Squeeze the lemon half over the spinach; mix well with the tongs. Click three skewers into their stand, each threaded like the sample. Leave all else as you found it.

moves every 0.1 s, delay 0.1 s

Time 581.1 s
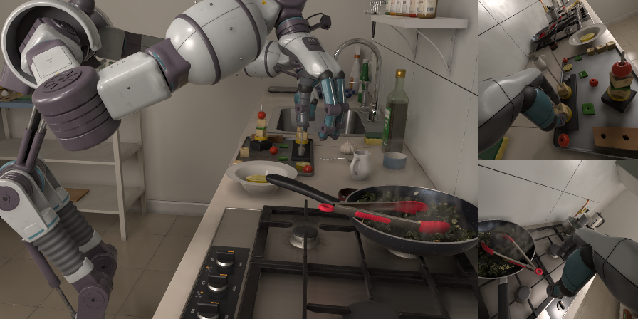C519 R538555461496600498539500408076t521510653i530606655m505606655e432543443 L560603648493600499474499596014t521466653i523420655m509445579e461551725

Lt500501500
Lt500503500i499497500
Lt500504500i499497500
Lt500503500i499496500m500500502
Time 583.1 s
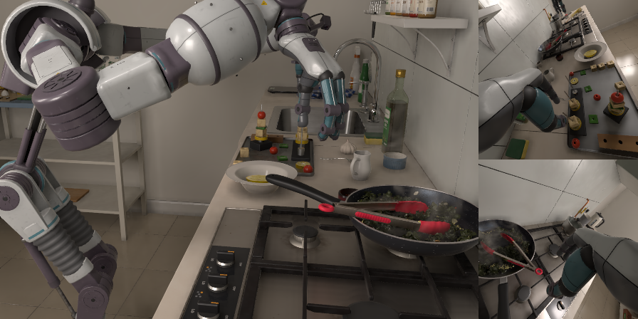C519 R538556461496600498539500408076t521510653i530606655m505606655e432543443 L560575648493600499474499596019t522469653i522415655m509445593e463537725

Lt500528502i499470501
Lt500536500i499468499
Lt501529497i500473496
Lt500518496
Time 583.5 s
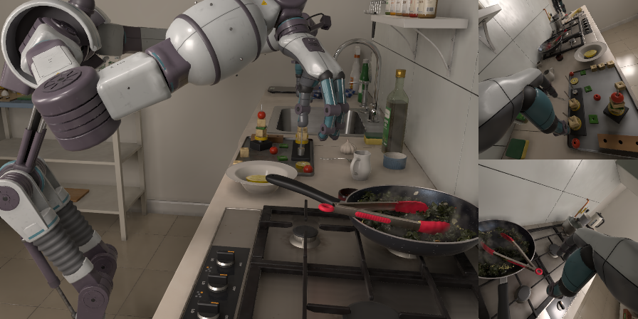C519 R538556461496600498539500408076t521510653i530606655m505606655e432543443 L560575648493600499474499596060t521495655i521386656m509445593e463537725

Lt500509498
hold
hold
L499501500500502500500t500499500i500501500
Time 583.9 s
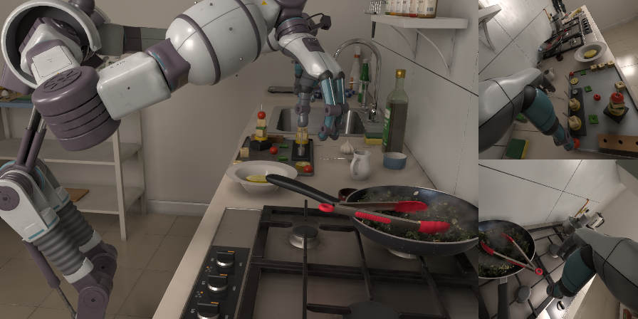C519 R538556461496600498539500408076t521510653i530606655m505606655e432543443 L560575648493600499474499596086t521514652i521371653m509445593e463537725

L496502499499505499500t500495501i500504501
L492503498499509498500t500492502i500507502
L488504498499513497500t500490501i500509501
L486504497500516497500t500489501i500510501
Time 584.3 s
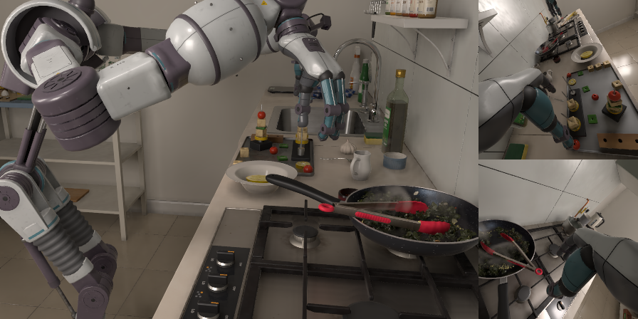C519 R538556461496600498539500408076t521510653i530606655m505606655e432543443 L558576648495600498483501599077t521509653i521377654m509445593e462539726

L484506497500518497500t500491500i500510500
L483506496499519497500i500510500
L483506497499520497500i500510500e501504499
L484506497499519497500t500499498i500510494e502502498
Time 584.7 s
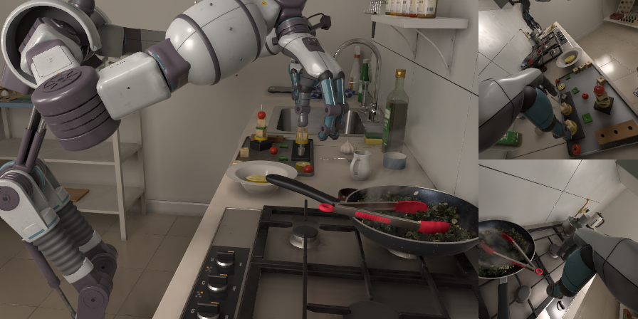C519 R538556461496600498539500408076t521510653i530606655m505606655e432543443 L552578646500600498506502600060t521497655i521389655m509445593e462542726

L485506497499518498500t500495499i501510488e501503497
L487508497499516498500t500492500i502510484
L489511498500512499500t500491498i503509486
L493516499500507499500t501490491i502504492
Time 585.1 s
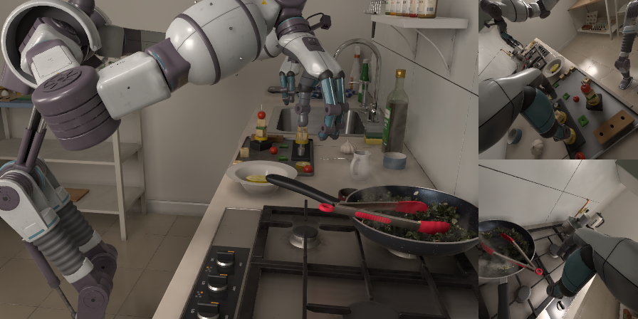C519 R538556461496600498539500408076t521510653i530606655m505606655e432543443 L545581645504600496534503594046t521491653i523406640m509445593e462544725

L497516499500504500500t502488484i501503497
L499519500t502490483i500502500
L500520500t501491489i500502500
L500520500t499500502i500503499m500500499
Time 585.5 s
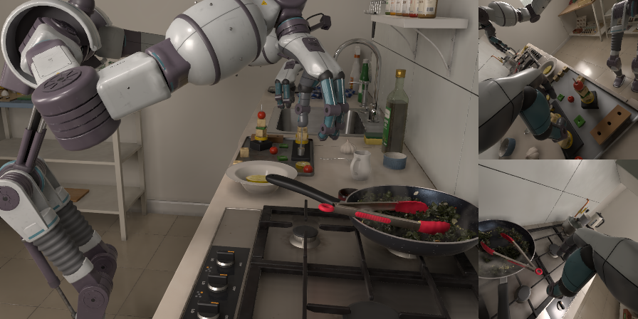C519 R538556461496600498539500408076t521510653i530606655m505606655e432543443 L544588645504600496539503592029t524477636i525410635m509445593e462549724

L500519500t500502501i500501500m499500500e499506501
L500519500t500499498e499505501
L500520500
L500519500t500500499
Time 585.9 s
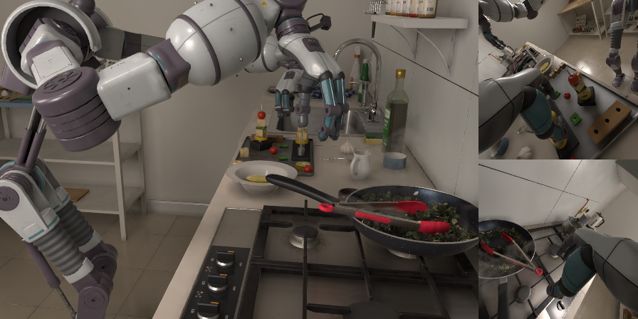C519 R538556461496600498539500408076t521510653i530606655m505606655e432544443 L544597645503600496539503592027t524475635i525411635m508445593e461552724

L500520500t500498499m501500500
L501519500
L500520500
L500518500
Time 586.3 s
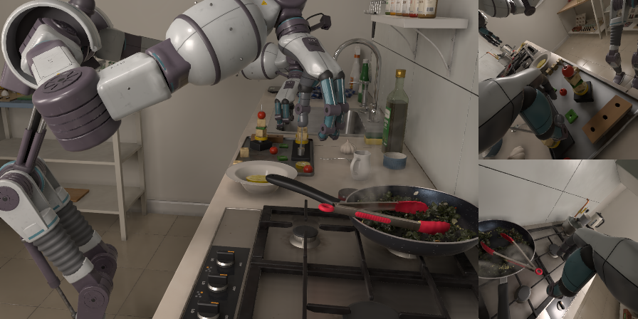C519 R538556461496600498539500408076t521510653i530606655m505606655e432544443 L544604645503600496539503592025t524473634i525411635m509445593e461555724

L500515500
L500511499
L500508499e499500500
L500503500
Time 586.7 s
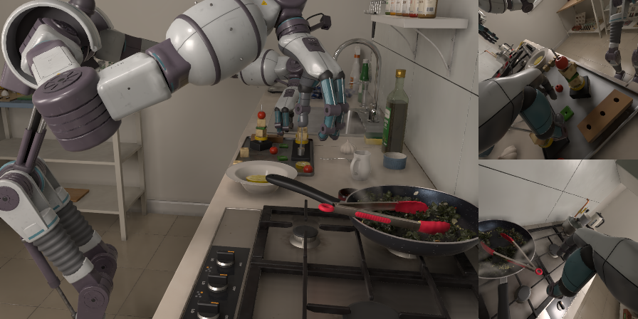C519 R538556461496600498539500408076t521510653i530606655m505606655e432544443 L544611645503600496539503592024t524473633i525411635m509445593e460558723

hold
hold
hold
hold
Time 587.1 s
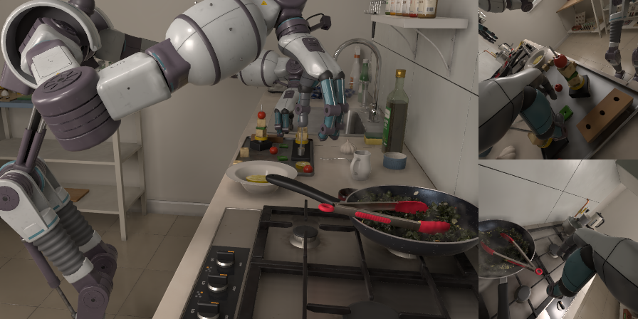C519 R538556461496600498539500408076t521510653i530606655m505606655e432544443 L544612645503600496539503592024t524473633i525411635m509445593e460558723

Le501490503
Le503480505
L500500499e503475505
Le503476504
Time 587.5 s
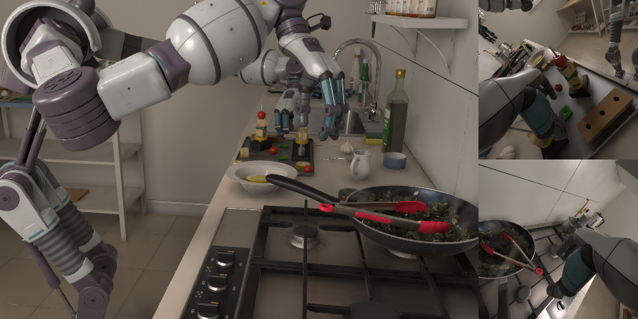C519 R538556461496600498539500408076t521510653i530606655m505606655e432544443 L544612645504600496539502592024t524473633i525411635m509445593e461551725

Le503476503
Le503477502
hold
hold
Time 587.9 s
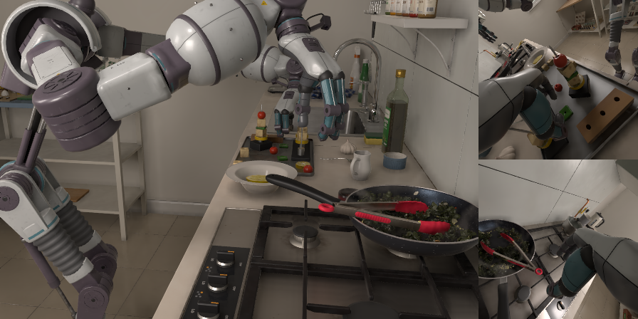C519 R538556461496600498539500408076t521510653i530606655m505606655e432544443 L544612645504600496539502592024t524473633i525411635m509445593e463542725

hold
hold
hold
L500501500
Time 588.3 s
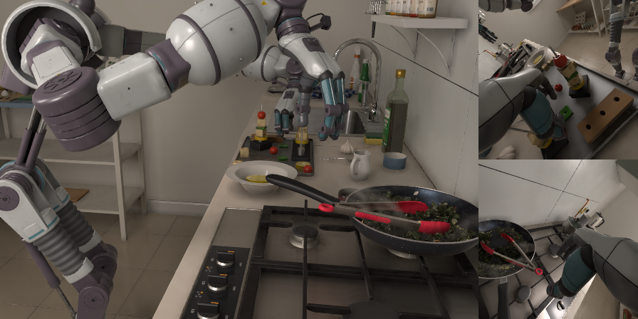C519 R538556461496600498539500408076t521510653i530606655m505606655e432544443 L544612645504600496539502592024t524473633i525411635m509445593e462543725

L500510500e500502499
L500519500e500506498
L499525501e500511497
L500525501e499512497
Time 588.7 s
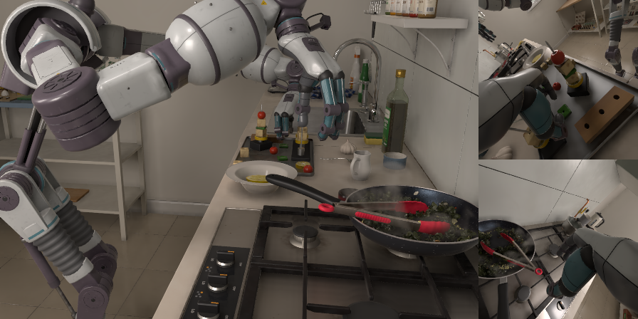C519 R538556461496600498539500408076t521510653i530606655m505606655e432544443 L544617645504600496539502592024t524473633i525411635m509445593e463545724

L500517500
L500508499
L500502500
Lt500499500i500502500
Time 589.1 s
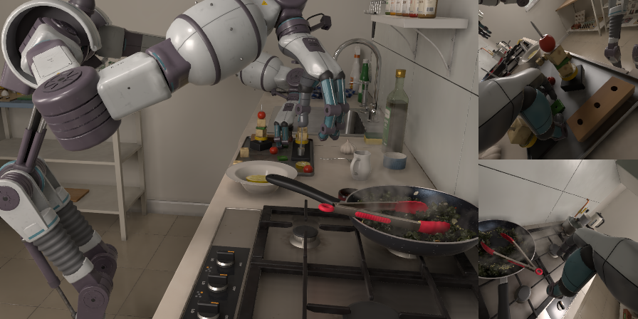C519 R538556461496600498539500408076t521510653i530606655m505606655e432543443 L544623645504600496539503592024t524473633i525412635m509445593e463547724

Lt500495500i500505500
hold
Li500505500
Lt500498500i500505500
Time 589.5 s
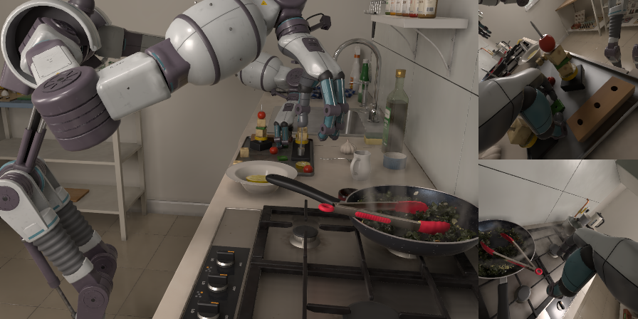C519 R538556461496600498539500408076t521510653i530606655m505606655e432543443 L544623645504600496539502592018t524469633i525416635m509445593e463547724

Lt501500500i500500501
Li500501500
Lt501499499i501502499m500500497
Lt500497498i500504498m500501496
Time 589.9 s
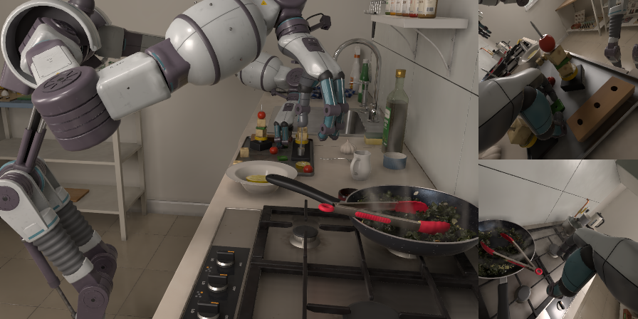C519 R538556461496600498539500408076t521510653i530606655m505606655e432543443 L544623645504600496539502592017t524469633i526418635m509445593e463547724

Lm500501496
L500501500t500495499i501505499m500500496
Lm500500496
Lm500500496
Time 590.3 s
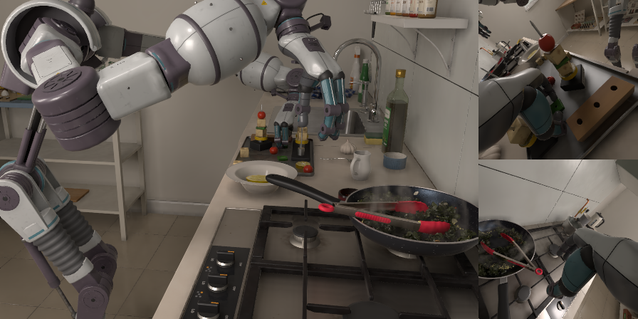C519 R538556461496600498539500408076t521510653i530606655m505606655e432543443 L544623645504600496539502592015t524467633i526419634m509446587e463547724

Li500505499m500500496
hold
Lm500500496
hold
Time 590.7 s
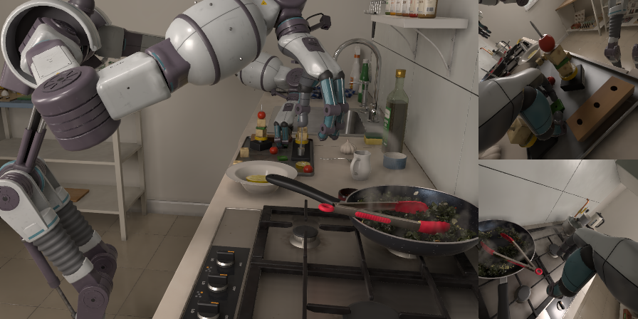C519 R538556461496600498539500408076t521510653i530606655m505606655e432543443 L544623645504600496539502592015t524467633i526419635m509446583e463547724

L500500500
L500494500m500499498
L500484500
L500468500e500483505
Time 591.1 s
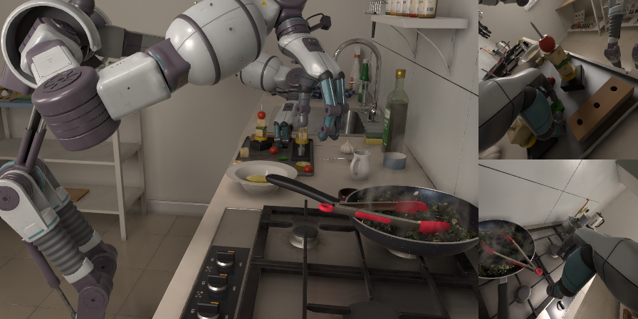C519 R539556461496600498539500408076t521510653i530606655m505606655e432543443 L544621645504600496539502592015t524467634i526419635m509445579e462546724

L500455500e500477506
L500446500e500474506
L500446499500500500500e500474504
L502451497500497500500e500477503
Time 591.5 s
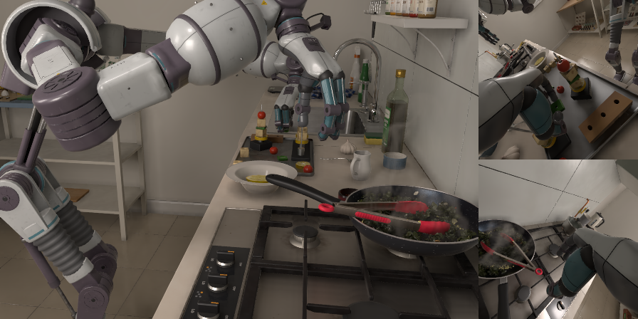C519 R538556461496600498539500408076t521510653i530606655m505606655e432544443 L544602645504600496539502592015t524467634i526419635m509445579e462536727

L504460495500493501500e499481502
L507474493500488501500e499487502
L511482491500484500500e498489503
L512488489500482500500e498491503
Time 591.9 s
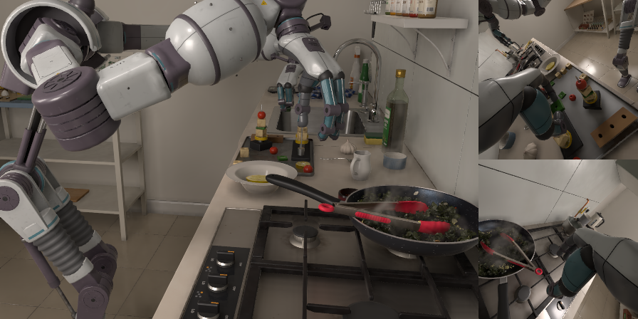C519 R538556461496600498539500408076t521510653i530606655m505606655e432544443 L546587642504600497527502596015t524467634i526419635m509445579e462529728

L512490488499481500500e498491503
L512490488499480499500
L512490489499480499500
L512491488499481499500
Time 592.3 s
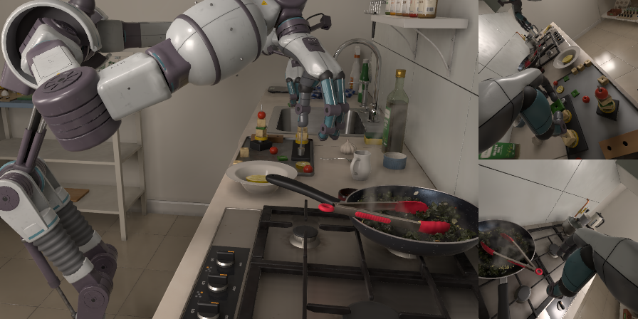C519 R538556461496600498539500408076t521510653i530606655m505606655e432544443 L552582638505600498499502600015t524467634i526419635m509445579e461525729

L512491488500481500500
L511493488500482499500e500484499
L510495490500484499500e500484499
L507499494500488499500e499490500
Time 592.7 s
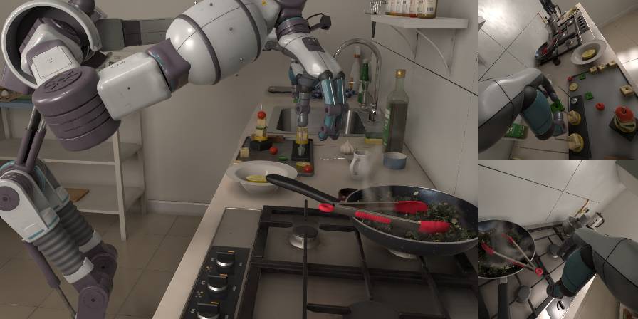C519 R538556461496600498539500408076t521510653i530606655m505606655e432544443 L556579633505600499475502597015t524467634i526419635m509445579e462521728

L504502496499493499500e500496500
hold
hold
hold
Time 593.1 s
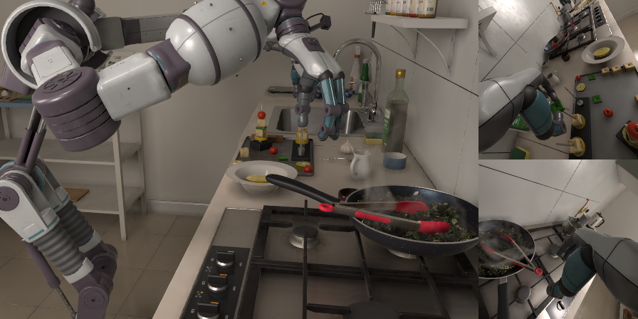C519 R538556461496600498539500408076t521510653i530606655m505606655e432544443 L558579631506600500464502593015t524467634i526419635m509445579e462518728

hold
L500503500
L500506500
L500510500
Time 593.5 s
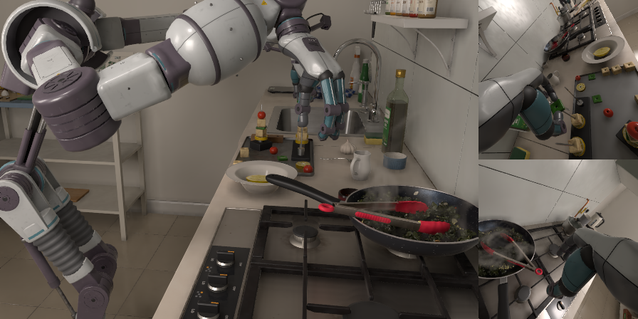C519 R538556461496600498539500408076t521510653i530606655m505606655e432544443 L558580631506600499464503593015t524467634i526419635m509445579e462519728

L500513500
L500519500500500502500
L500525500499500504500
L500533500497500507500e506520493
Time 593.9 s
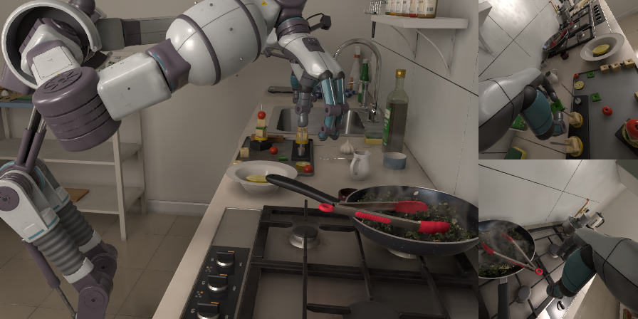C519 R538556461496600498539500408076t521510653i530606655m505606655e432544443 L558586631504600499464502593015t524467634i526419635m509445579e462523727

L501537500497500508500e506522491
L501536500498500506500t501494498i501506498m500499500e505521492
L500531500499500503500t501496499i501505499e502518496
L500519500t500499500i500501500m500501500
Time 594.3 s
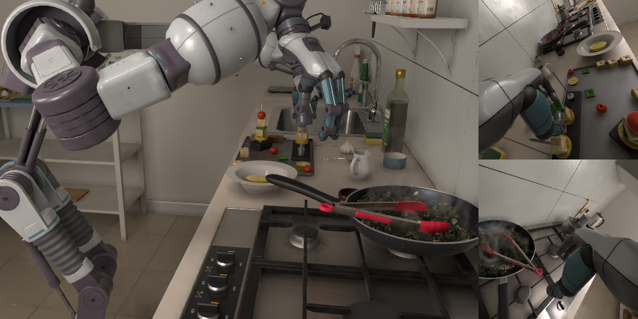C519 R539556461496600498539500408076t521510653i530606655m505606655e432543443 L558599631495600496464502593015t524467633i526419635m509445579e464530724

L500508500t500501500i500499500m500501500
hold
Lt500501500i500499500
Lt500502500i500499500
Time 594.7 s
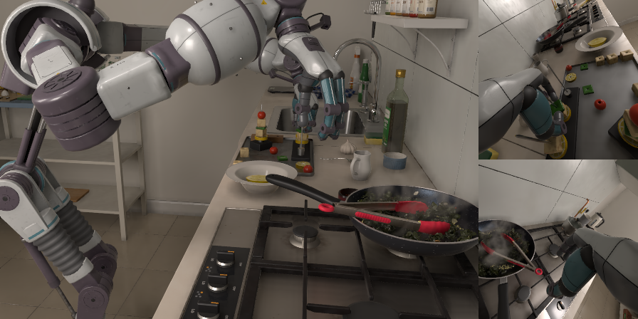C519 R538556461496600498539500408076t521510653i530606655m505606655e432544443 L558604631494600496464502593016t524468634i526418635m509445579e465533724

Lt500504501i500497500
Lt500506501i499495500
Lt500503500m500500501
L499499500t500500499m500501507
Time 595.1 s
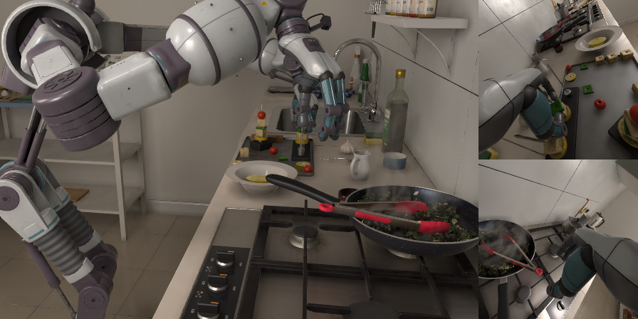C519 R539556461496600498539500408076t521510653i530606655m505606655e432544443 L558605631494600496464502593021t524472634i526415635m509445579e465533724

L500493500m500502509
L500484500m500501509
L500468500m500499507e499483502
L500455500e499476502
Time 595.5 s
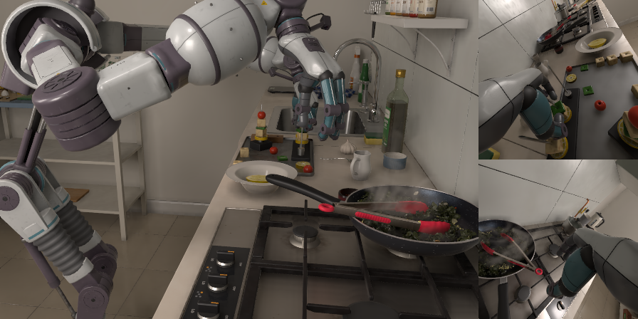C519 R539556461496600498539500408076t521510653i530606655m505606655e432544443 L558600631494600496464502593022t524472633i525413635m509447589e464530725

L500448500m500499503e499473502
L499451500e499476501
L500461500e499481500
L501473500
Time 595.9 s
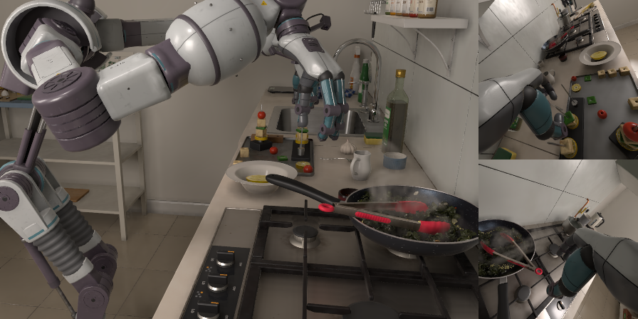C519 R538556461496600498539500408076t521510653i530606655m505606655e432544443 L558579631495600496463502593022t524472633i525413635m509446592e463520725

L500489500
hold
hold
hold
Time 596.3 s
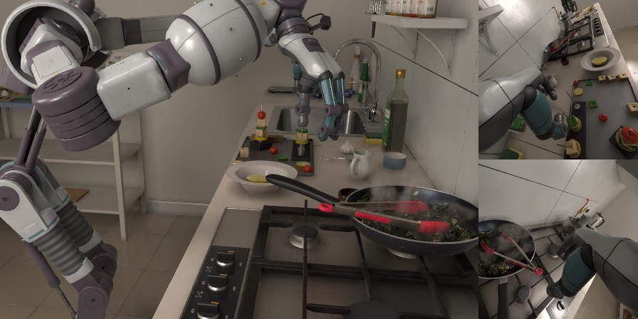C519 R538556461496600498539500408076t521510653i530606655m505606655e432544443 L558575631494600496463502593022t524472633i525413635m509446593e464519725

hold
Lt501502504i499496506
Lt500512514i497484515
Lt502525519i497469517
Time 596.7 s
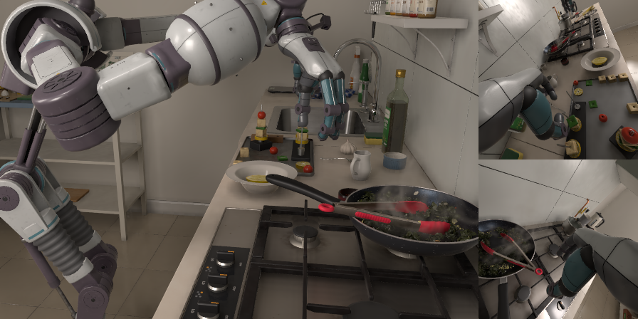C519 R538556461496600498539500408076t521510653i530606655m505606655e432544443 L558575631494600496463502593023t524472634i525412637m509446593e464519725

Lt498533514i498465510
Lt499529505i500479503
Lt497517499i501491499
Lt498508498i500498499
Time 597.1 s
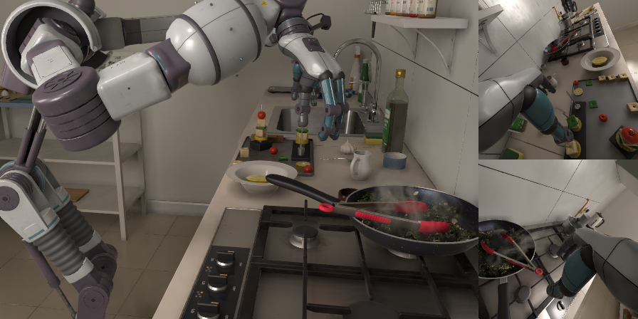C519 R538556461496600498539500408076t521510653i530606655m505606655e432544443 L558575631494600496463502593080t523509653i522373653m509446593e464519725

hold
hold
hold
L500498500t500495501i500501500
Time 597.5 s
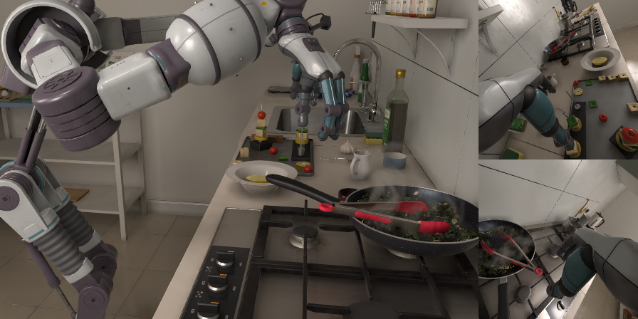C519 R538556461496600498539500408076t521510653i530606655m505606655e432544443 L558575631494600495463502593083t522514652i522375654m509446593e464519725

L500495500t500490501i500504500
L498494498t500487501i500507500
L495495495500501500500t500488501i500506499
L492498492500502500500t500489500i500505498
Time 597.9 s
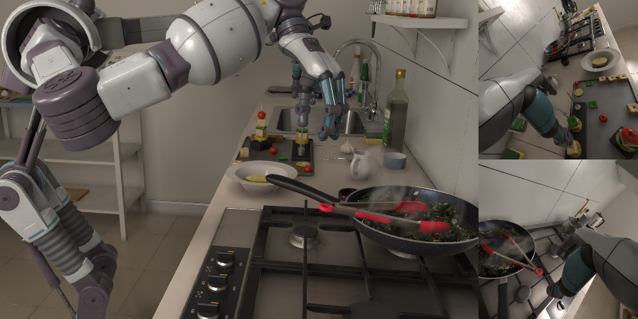C519 R538556461496600498539500408076t521510653i530606655m505606655e432544443 L557573631494600495464502593067t522502653i522384656m509446593e463518725

L490501489500503500500t500489500i500506499
L488505487500503500500t500489500i500508500
L487507485500504500500t500489500i500510500e501499498
L486508485500504500500t500489500i500511500
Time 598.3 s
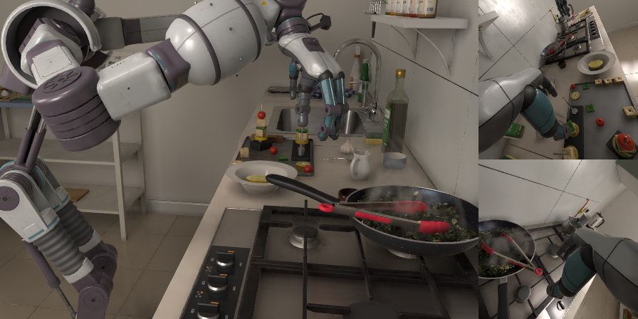C519 R538556461496600498539500408076t521510653i530606655m505606655e432544443 L553573626495600496467502594052t522491653i522391655m509446593e464518725

L486507485500504500500t500489500i500511500
L485509485500504501500t500491500i500510500
L486507485500504501500t499491500i500510500
L486507485500504500500t500492500i501511500
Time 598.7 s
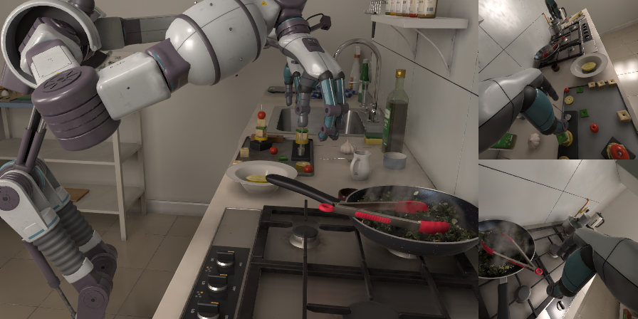C519 R538556461496600498539500408076t521510653i530606655m505606655e432543443 L547577619494600496473502596030t522477653i522406655m509446593e464519724

L487508485500504500500t500491500i501511500
L486508485500504500500t500491500i501511500e503500496
L486508484500504500500t500490500i501511500
L486508484500504500500t500490500i501505500
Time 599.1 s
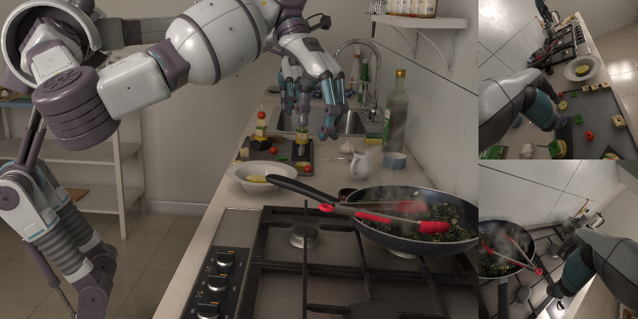C519 R538556461496600498539500408076t521510653i530606655m505606655e432543443 L541580613494600497479502598013t521466653i523420655m509446593e465520722

L486509485501504501500t500497500i501505500
L486508486500503501500t500497500
L486507485500504500500t500499499i500503499
L486508485500504500500t500494498i500506498m500500498
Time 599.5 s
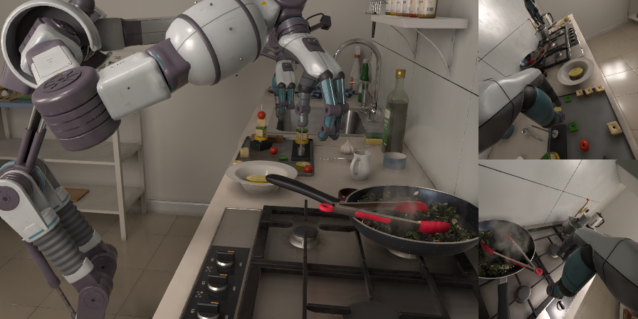C519 R538556461496600498539500408076t521510653i530606655m505606655e432543443 L535584607493600498484501599004t522460653i524426655m509446593e467522720

L486507485500504500500t500498500i499500500m499500500e504500494
L485508485500504500500t500499500i500501500
L486507485500504500500t500497499i500503499m500500498
L486508485500504500500t500493498i501508498m500500496
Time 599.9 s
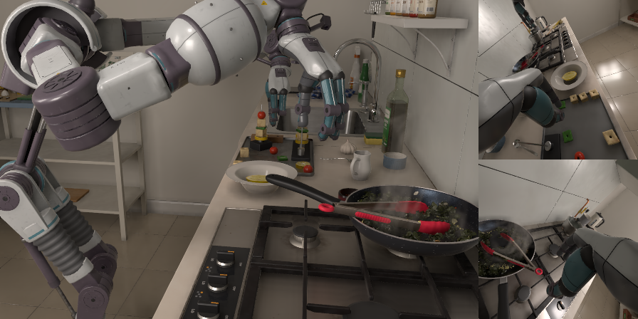C519 R538556461496600498539500408076t521510653i530606655m505606655e432544443 L530587601493600499490501599000t522457653i524428654m508446592e468522718

L486508485500504500500t500502501i500498501m500500501
L486508485500504500500t500501501i500498501m500500501
L486508485500503500500t500504502i499494502m500500503e505500492
L486508485500503500500t500502501
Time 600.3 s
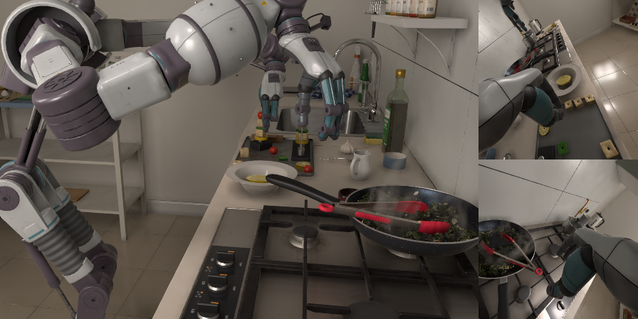C519 R538556461496600498539500408076t521510653i530606655m505606655e432544443 L523590594493600499496500600000t522455653i525430654m508446591e470524715

L486507485500504500500
L486507485500504500500
L486508485500504501500
L488507487500504501500
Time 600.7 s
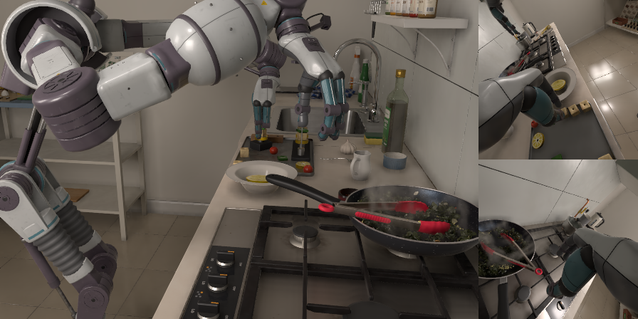C519 R538556461496600498539500408076t521510653i530606655m505606655e432544443 L518593588494600500501500600000t521457653i524427655m508446593e472524712

L490506489500503500500
L493503492
L495503495500501500500e502497496
Le501497497
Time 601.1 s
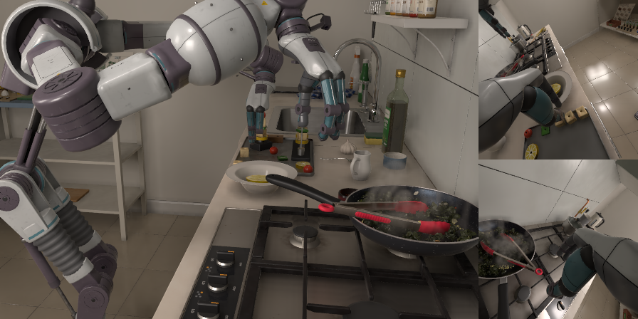C519 R538556461496600498539500408076t521510653i530606655m505606655e432544443 L513596583493600500505500600000t521457653i524427655m508446593e473526709

hold
hold
hold
L500507500
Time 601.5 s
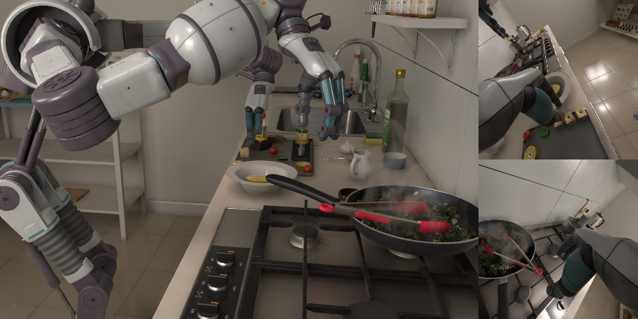C519 R538556461496600498539500408076t521510653i530606655m505606655e432543443 L513596583493600501505500600000t521457653i524427655m508446593e474526709

L501515500
L501526500
L501531500e501515497
L500529500
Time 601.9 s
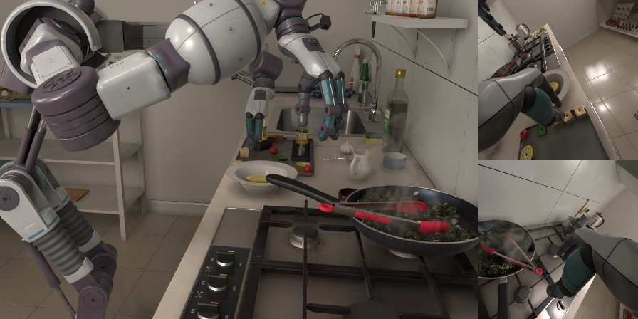C519 R538556461496600498539500408076t521510653i530606655m505606655e432543443 L513604583493600501505500600000t521457653i524427655m508446593e474531708

L500520500
L500511500
L500505501
L500502504
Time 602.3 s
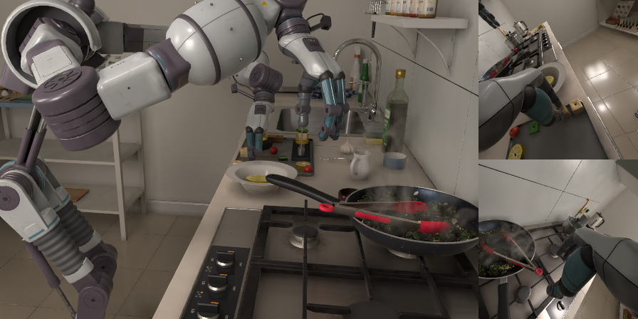C519 R538556461496600498539500408076t521510653i530606655m505606655e432543443 L513611583493600500505500600000t521457653i524427655m508446593e474534708

L500502509
L501502515
L501502519i500500499e494499513
L501502517
